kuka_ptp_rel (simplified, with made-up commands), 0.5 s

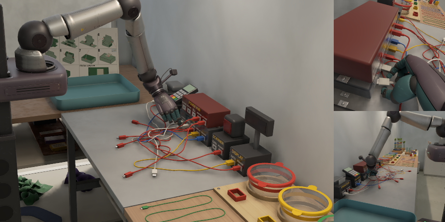R joints -3 75 19 81 92 -57 4, 628 20 32, 43 0 -90, -8 -100 -3, 14, tips 15 26 124, 15 67 126, 6 43 73, -10 40 65, -21 39 59. Torso joints 811. Base. Camera -230 -1652 799, 41 84 -36, 91 -42 4

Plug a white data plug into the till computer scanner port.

PTP_REL {A1 -0.71, A2 0.02, A3 -0.36, A4 1.08, A5 -0.41, A6 -0.84, A7 0.30}
GRIP(6.9)
SET_thumb({thumb_x -0.3, thumb_y 1.5, thumb_z 0.0})
SET_index({index_x 0.0, index_y -1.9, index_z -0.1})
SET_middle({middle_x 0.5, middle_y 0.2, middle_z 0.7})
SET_ring({ring_x 0.0, ring_y -0.1, ring_z 0.8})
SET_little({little_x 0.8, little_y 0.0, little_z -0.4})
